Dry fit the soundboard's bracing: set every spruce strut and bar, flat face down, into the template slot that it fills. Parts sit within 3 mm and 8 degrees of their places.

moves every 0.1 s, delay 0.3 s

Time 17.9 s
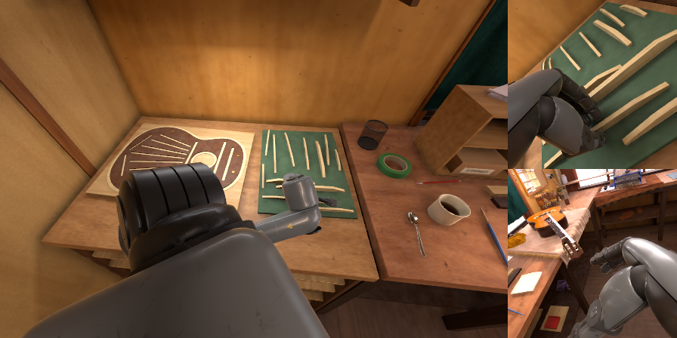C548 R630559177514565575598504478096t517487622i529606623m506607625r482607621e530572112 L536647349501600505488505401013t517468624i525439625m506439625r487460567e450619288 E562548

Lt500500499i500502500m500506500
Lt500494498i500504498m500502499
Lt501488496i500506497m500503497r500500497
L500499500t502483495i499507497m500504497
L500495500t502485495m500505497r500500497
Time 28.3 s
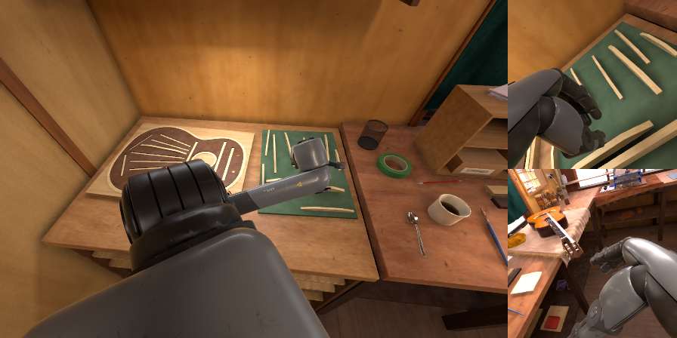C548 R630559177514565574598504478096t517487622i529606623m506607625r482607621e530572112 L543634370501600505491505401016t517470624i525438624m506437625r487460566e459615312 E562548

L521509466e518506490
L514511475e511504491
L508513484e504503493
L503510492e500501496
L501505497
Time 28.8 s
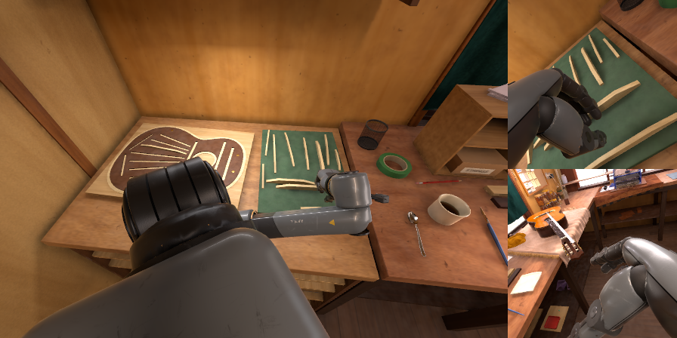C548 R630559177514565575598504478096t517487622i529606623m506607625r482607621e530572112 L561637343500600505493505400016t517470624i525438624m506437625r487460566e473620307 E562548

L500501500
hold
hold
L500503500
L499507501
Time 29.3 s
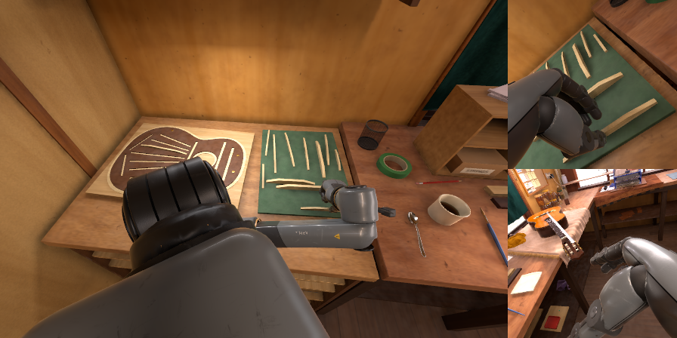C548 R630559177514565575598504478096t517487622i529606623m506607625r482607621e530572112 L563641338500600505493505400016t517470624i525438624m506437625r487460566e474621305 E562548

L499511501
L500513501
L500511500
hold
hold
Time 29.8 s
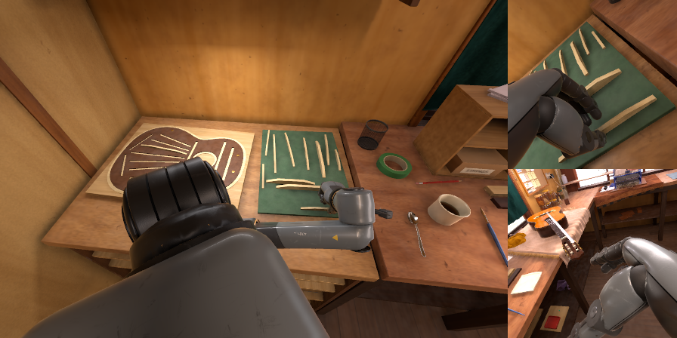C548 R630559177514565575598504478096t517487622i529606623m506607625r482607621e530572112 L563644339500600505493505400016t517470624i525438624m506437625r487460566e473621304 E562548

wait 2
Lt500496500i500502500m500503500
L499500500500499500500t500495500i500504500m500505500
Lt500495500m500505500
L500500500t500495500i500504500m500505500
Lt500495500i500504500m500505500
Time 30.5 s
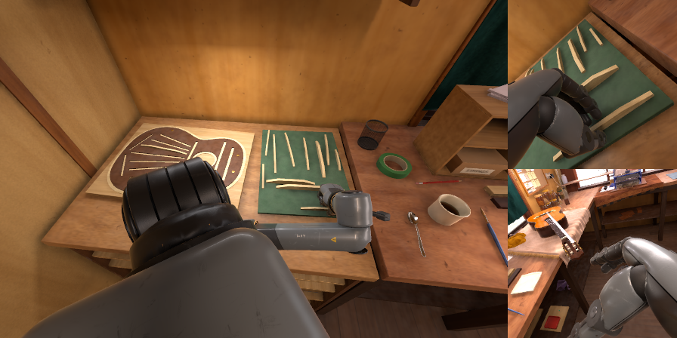C548 R630559177514565575598504478096t517487622i529606623m506607625r482607621e530572112 L563646339500600504493505400014t517469624i525438624m506438625r487460566e472621304 E562548

Lt500500499i500504500m500501500
Lt500498499i500501500m500501499
Lt501493498i500502499m500503498
Lt501487496i500503498m500506497r500500497
Lt501485495i500506498m500507497
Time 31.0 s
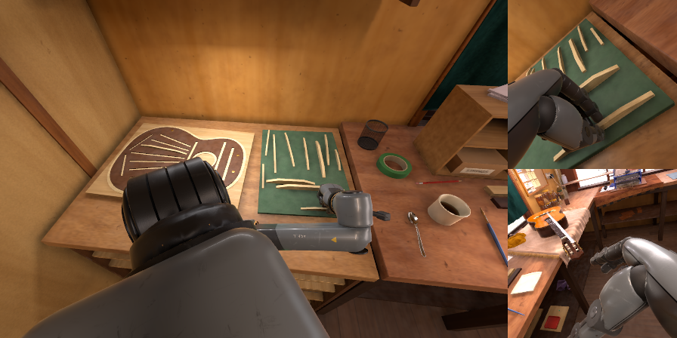C548 R630559177514565575598504478096t517487622i529606623m506607625r482607621e530572112 L563646339500600505494505400004t517464624i524443625m506443625r487460566e473621304 E562548

L500499500r500500497
L500494500t501487496r500500497
L500487502r500500497
L498480506r500500497
L495476513
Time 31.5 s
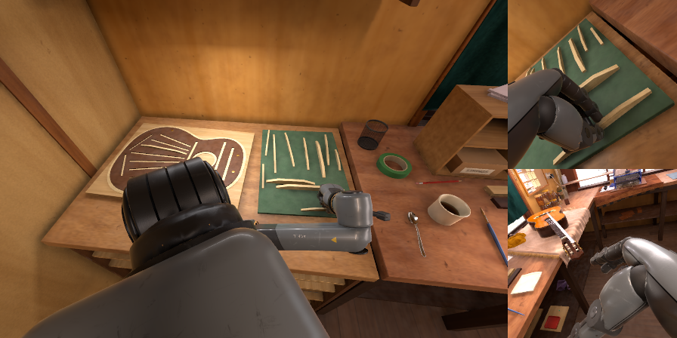C548 R630559177514565575598504478096t517487622i529606623m506607625r482607621e530572112 L563646339500600505494505400002t517462623i524443625m506444624r487460563e472621304 E562548

L488476525501501500500i499507497r500499497e494495514
L480481537500502501500e485492517
L471489547500503501500e476490515
L465495553500503500500r500499499e469489512
L463498554501503500500
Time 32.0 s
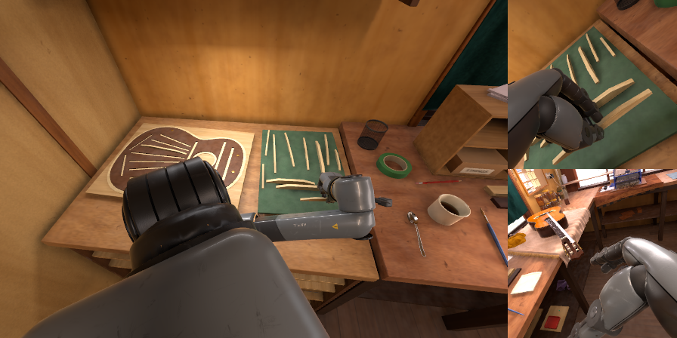C548 R630559177514565575598504478096t517487622i529606623m506607625r482607621e530572112 L560636345501600505493505400002t517462623i524443625m506444625r487459559e473620307 E562548

L462499554501503500500
L461500552501503501500
L461500551501504501500
L459500550501505500500e474485506
L456500548500505500500e474484505
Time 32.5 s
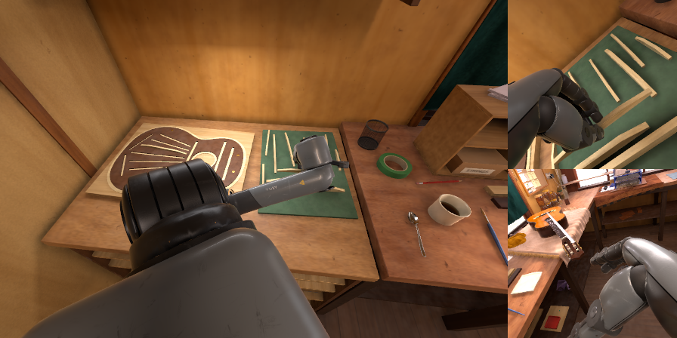C548 R630559177514565575598504478096t517487622i529606623m506607625r482607621e531572112 L545632369500600505488505401002t517462624i524443624m506444625r487458557e458614313 E562548

L453500546500504501500e477484504
L450500545501504501500e478485502
L448500541501505500500e478485501
L446500538501506500500
L444500533501506500500
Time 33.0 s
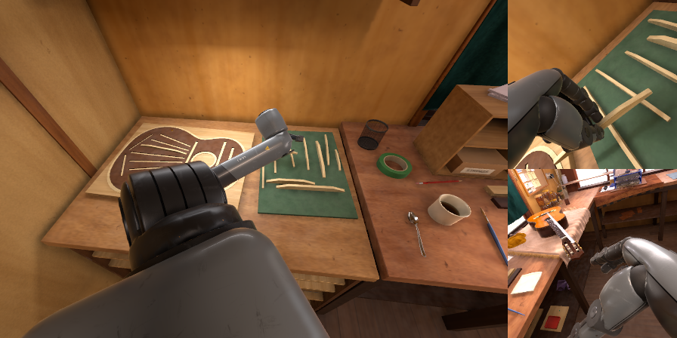C548 R630559177514565575598504478096t517487622i529606623m506607625r482607621e530572112 L520632399500600505479504402002t517462624i524443624m506444625r487458557e445606316 E562548

L441500530501505501500
L440500525500505501500
L437500520500505501500
L436500515501505500500
L435499511501505500500
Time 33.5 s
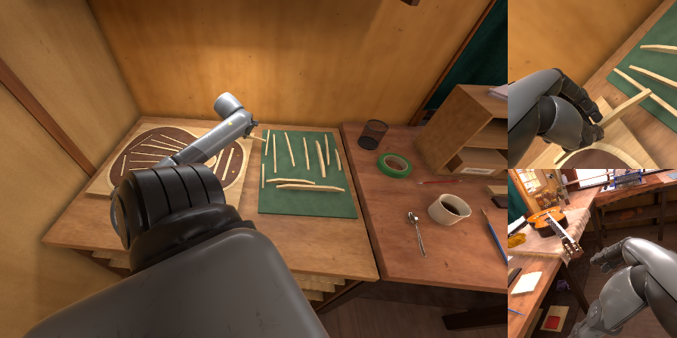C548 R630559177514565575598504478096t517487622i529606623m506607625r482607621e531572112 L491632419501600506469506405002t517462624i524443624m506444625r487458557e434597317 E562548

L434499507500505501500
L435500504500505501500
L435500502500504501500
L437500499500503501500
L442501497500503500500
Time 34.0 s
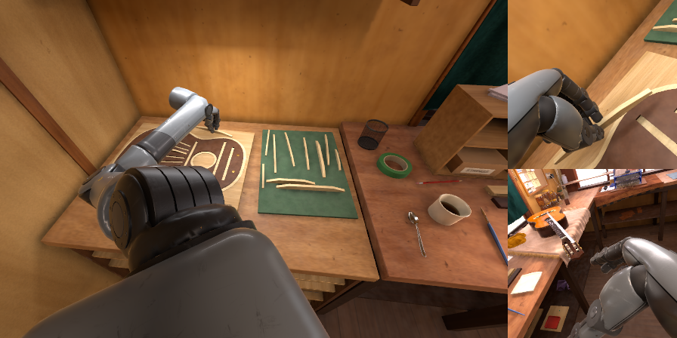C548 R630559177514565575598504478096t517487622i529606623m506607625r482607621e531572112 L457632427501600506459506409002t517462624i524443624m506444625r487458557e424588314 E562548

L449503496499503500500
L460507496
L472511496500501501500
L485513497
L495511499
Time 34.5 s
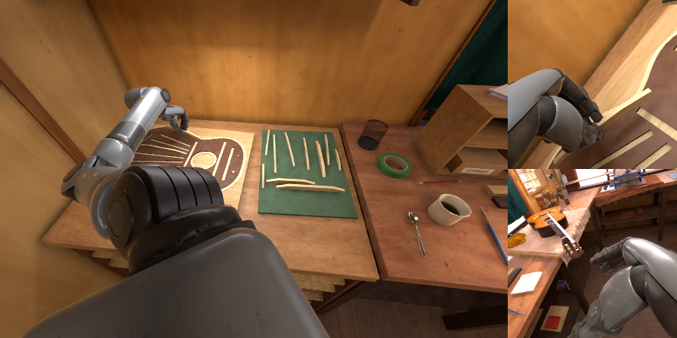C548 R630559177514565575598504478096t517487622i529606623m506607625r482607621e531572112 L425633427502600507453507412002t517462624i524443624m506444625r487458557e421583315 E562548

L500507499
hold
L500500500
L499500500
hold
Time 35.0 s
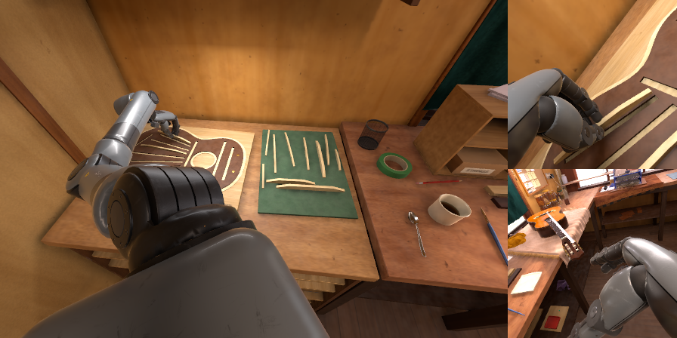C548 R630559177514565575598504478096t517487622i529606623m506607625r482607621e530572112 L417638426501600507452507412002t517462624i524443624m506444625r487458557e422583316 E562548

L500500500500501500500
L499500498500503500500
L498501498501505500500
L498503498
L500505500
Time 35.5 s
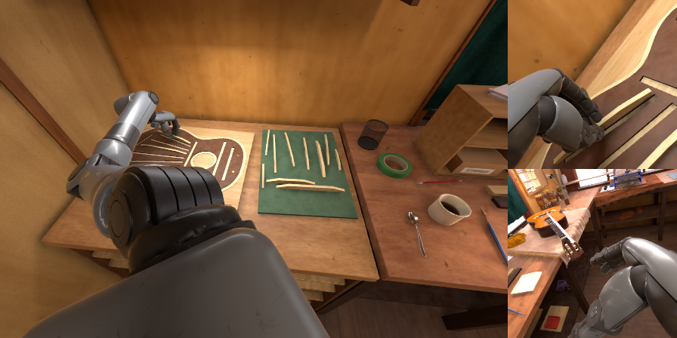C548 R630559177514565575598504478096t517487622i529606623m506607625r482607621e531572112 L417638426501600507452507412002t517462624i524443624m506444625r487458557e422583316 E562548

L501506501500499500500
L501506501500498500500
L500504500500498500500
L500501500
hold
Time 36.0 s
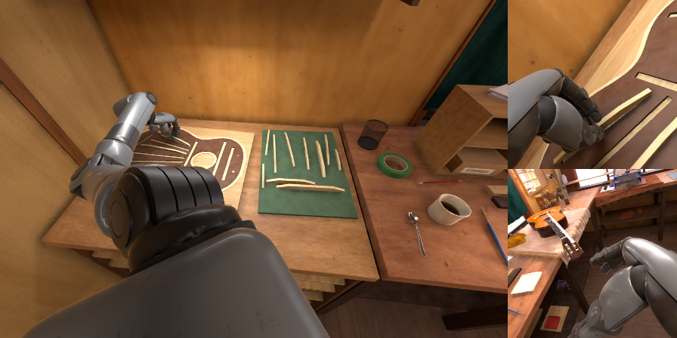C548 R630559177514565575598504478096t517487622i529606623m506607625r482607621e531572112 L416640425502600508448508415002t517462624i524443624m506444625r487458557e423584317 E562548

hold
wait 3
L501499500
hold
L500500500
hold
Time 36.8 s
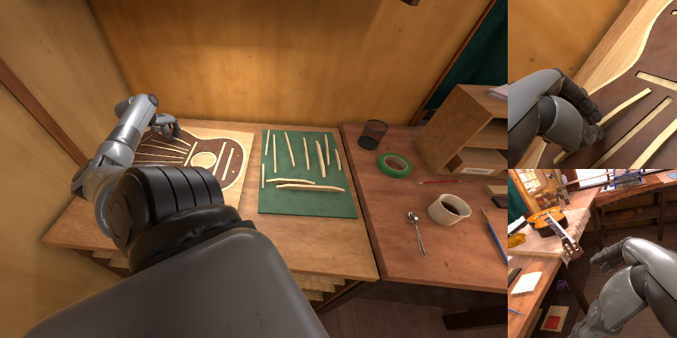C548 R630559177514565575598504478096t517487622i529606623m506607625r482607621e530572112 L416641425501600508450508414002t517462624i524443624m506444625r487458557e423584316 E562548

hold
L500501501499501499500
L499503501498502497500
L500503502498502496500
L500502501
L500501500500500499500
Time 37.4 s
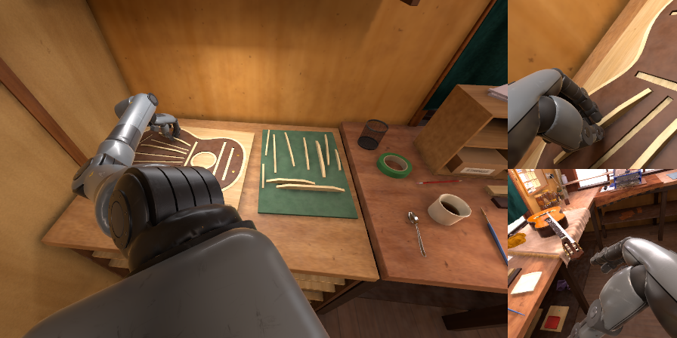C548 R630559177514565575598504478096t517487622i529606623m506607625r482607621e531572112 L416641426502600507449507414002t517462624i524443624m506444625r487458557e423584317 E562548

hold
L500501500
hold
Lt502488496m500506498r500499499
Lt501494498i500503499m500503499
L500501500499500501500t500501500i500499500m500500499r500501500
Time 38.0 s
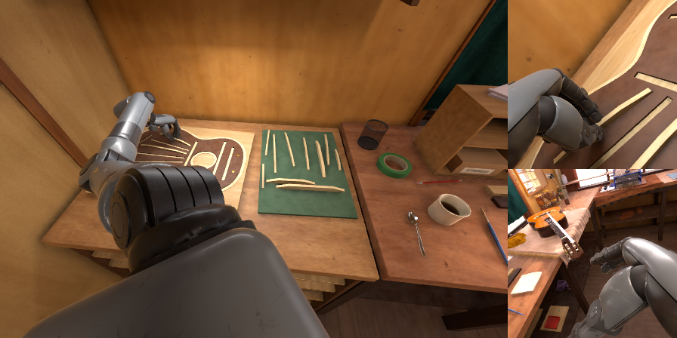C548 R630559177514565575598504478096t517487622i529606623m506607625r482607621e530572112 L417642426506600506448508415002t517462624i524443624m506444625r487458557e425584320 E562548

Lm500499500r500501501
L500501500t500502500i500499500m500498500
L499501500t500503500i500498500m500498500
Lt500504500i500497500m500497500
Lt500507501i500495500m500496500r500501504
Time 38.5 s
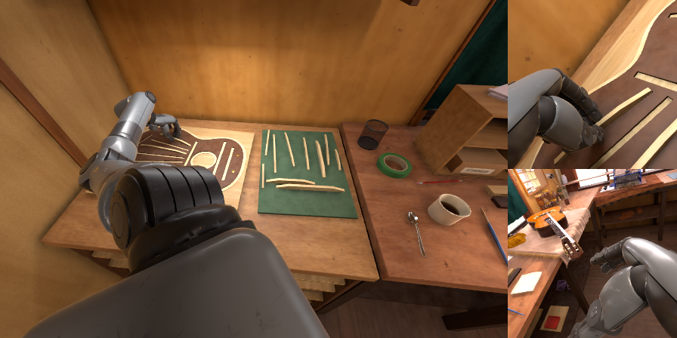C548 R630559177514565575598504478096t517487622i529606623m506607625r482607621e530572112 L417642426505600505448507415005t517463623i525441625m506442625r487458557e425583320 E562548

Lt500508501i500497500r500501505
Li500499500r500502506
L500499500t499507500r500501505
L500493500r500500504
L503485500t500502500
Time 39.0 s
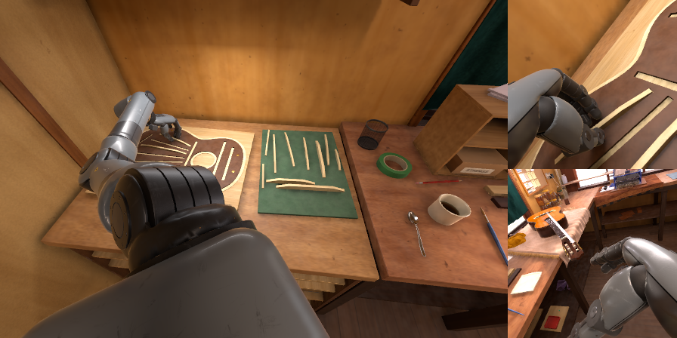C548 R630559177514565575598504478096t517487622i529606623m506607625r482607621e530572112 L416642426505600505448507415014t517467623i525437625m506438625r487459561e425583320 E562548

L511480498500502500500t500498500
L522480496500504500500t500497500r500500501
L538486495500508499500t500497500
L550493494500511499500
R500500500 L560498493500515500500
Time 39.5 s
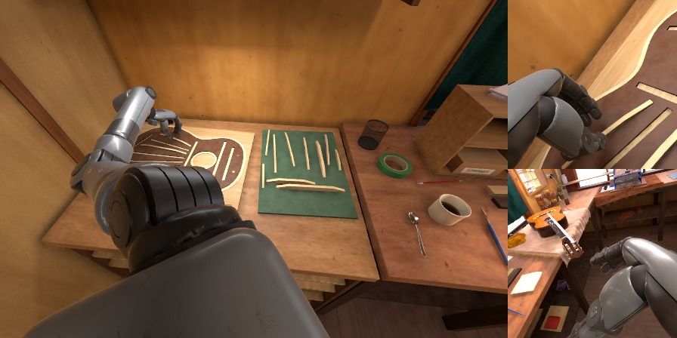C548 R630559177514565575598504478096t517487622i529606623m506607625r482607621e531572112 L420636425505600505446507416018t517472623i525437625m506437625r487460566e423582318 E562548

L565500491500518500500
L567500490500520499500e506503505
L566501490499521499500
R500500500 L566501490499522499500
L567501491500523499500
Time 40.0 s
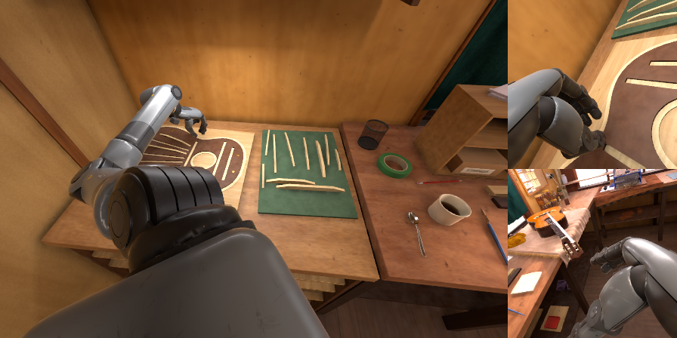C548 R630559177514565575598504478096t517487622i529606623m506607625r482607621e530572112 L449633421506600504427507432015t517469623i525437625m506437625r487460567e422585315 E562548

L566501491500522499500
R501500501 L565500490500521499500
L566500490500521499500
R500500500 L566500490500520500500
L561501491500517500500
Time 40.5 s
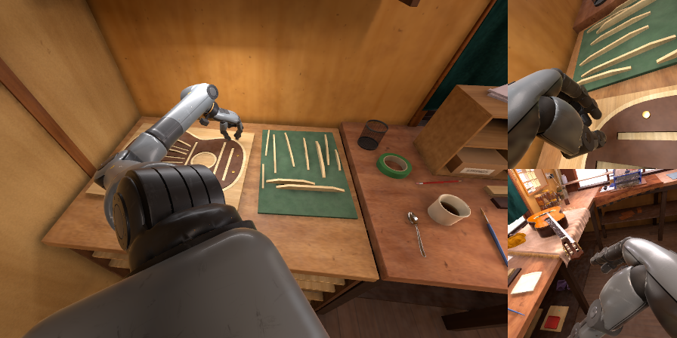C548 R630559177514565575598504478096t517487622i529606623m506607625r482607621e530572112 L485633415507600502406507467015t517469623i525437625m506437625r487460567e430587323 E562548

L553503492500513499500
L544507493500510499500
L534510494500507499500
L521513497500504500500
L511513498500502500500
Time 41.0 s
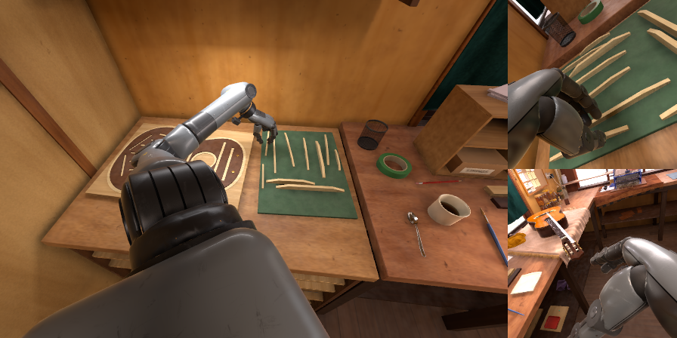C548 R630559177514565575598504478096t517487622i529606623m506607625r482607621e530572112 L517634409507600500400507498015t517469623i525437625m506437625r487460567e444588334 E562548

L504508499
hold
hold
hold
R500500499 L500504499500501499500e498499501
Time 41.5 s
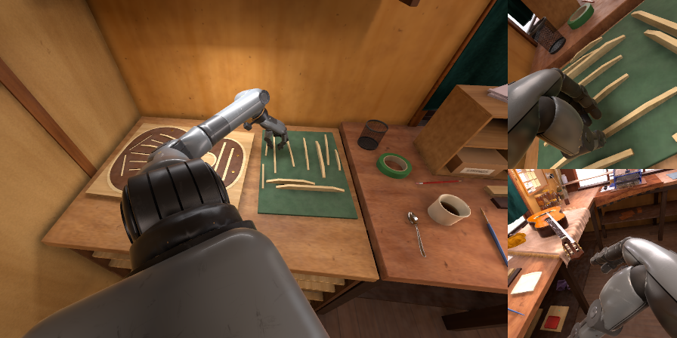C548 R630559177514565575598504478096t517487622i529606623m506607625r482607621e530572112 L525639408507600499400507504015t517469623i525437625m506437625r487460567e451591337 E562548

L499508499
L498511500
L499512500
L500508500
L501503500
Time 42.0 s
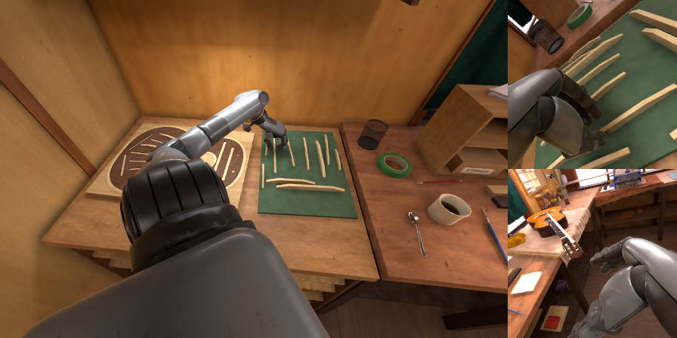C548 R630559177514565575598504478096t517487622i529606623m506607625r482607621e530572112 L525641408508600499400508505015t517469623i525437625m506437625r487460567e451590337 E562548

hold
hold
hold
hold
L499500500
R500500501 L498500500
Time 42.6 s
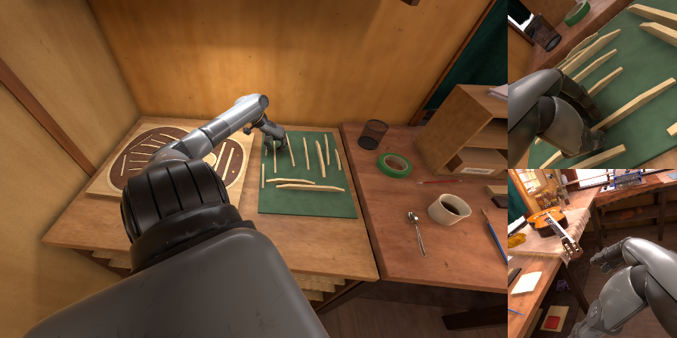C548 R630559177514565575598504478096t517487622i529606623m506607625r482607621e530572112 L525644408508600499400508505015t517469623i525437625m506437625r487460567e452591336 E562548

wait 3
Lt500496500i500505500m500506499
hold
Lt500496500i500505500m500506500
Lt500496500i499505500m500505500
Lt500496500i500505500m500505500
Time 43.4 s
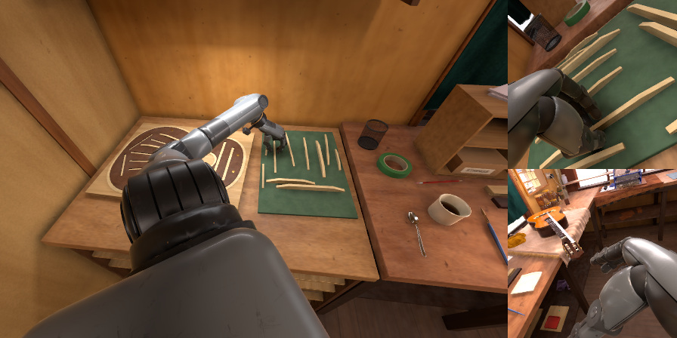C548 R630559177514565575598504478096t517487622i529606623m506607625r482607621e531572112 L524644408508600499400508505014t517469623i525438625m506439625r487460567e451591336 E562548

L500501500t500501500i499506500m500500499
Lt501496499i500502499m500502499
Lt501490497i500503498m500504498r500500498
Lt502485495i500504497m500506497r500500497
Li500506497m500506497
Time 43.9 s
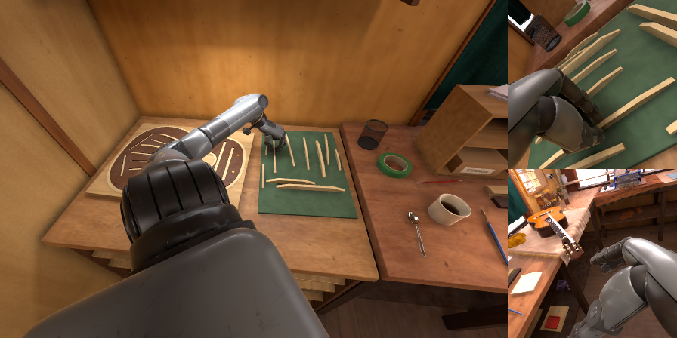C548 R630559177514565575598504478096t517487622i529606623m506607625r482607621e531572112 L524644408508600499400508505004t517466624i524445625m506445625r487460567e451591336 E562548

L500497500m500507497r500500497
L500492500i499507498r500500497
L498484500t501488496
L495476500500498500500r500500497
L485474499500496500500
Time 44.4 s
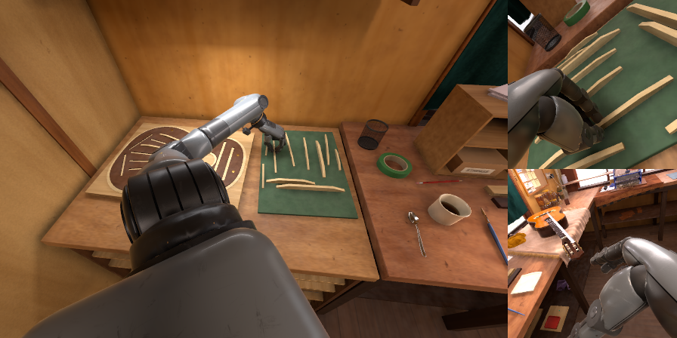C548 R630559177514565575598504478096t517487622i529606623m506607625r482607621e531572112 L524644408508600499400508505002t517463623i524444624m506445624r487460563e451591336 E562548

L471476498500492500500
L456483497500488500500r500499497
L444490497500484500500
L438496497500481500500
L438498497500479500500
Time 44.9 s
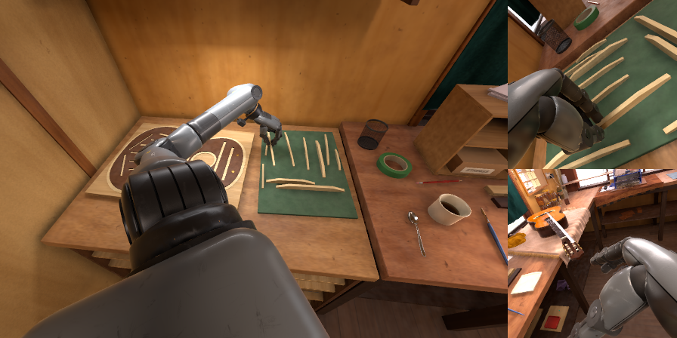C548 R630559177514565575598504478096t517487622i529606623m506607625r482607621e530572112 L517633408508600500400508499002t517463623i524444625m506445625r487460560e443588334 E562548

L438499496500477501500r500498499
R501500499 L438500496500476501500
R500500499 L439499496501475501500
L438499496501475501500
L437499496500475501500e485496467
